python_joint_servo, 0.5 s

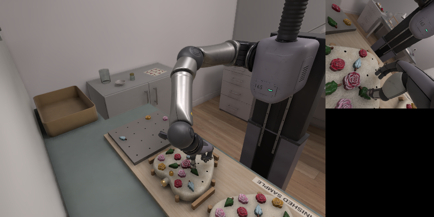R joints 100 6 53 64 143 91 40, 452 -4 82, -1 0 -100, -100 -2 1, 35, tips 13 14 105, 20 62 106, 6 62 105, -9 34 55. Torso joints 835. Base. Camera 808 309 569, -49 -71 -51, -81 59 -5
arm.servo_j([1.740, 0.113, 0.922, 1.114, 2.495, 1.593, 0.706])
arm.gripper.move(0.035)
arm.move_thumb(0.013, 0.014, 0.105)
arm.move_index(0.020, 0.062, 0.106)
arm.move_middle(0.006, 0.062, 0.105)
arm.move_ring(-0.009, 0.034, 0.055)
torso.move(0.835)
base.move(0.000, 0.000, 0.000)

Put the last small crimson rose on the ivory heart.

arm.servo_j([1.864, 0.366, 0.867, 1.504, 2.308, 1.563, 0.541])
arm.gripper.move(0.034)
arm.move_thumb(0.013, 0.016, 0.104)
torso.move(0.836)
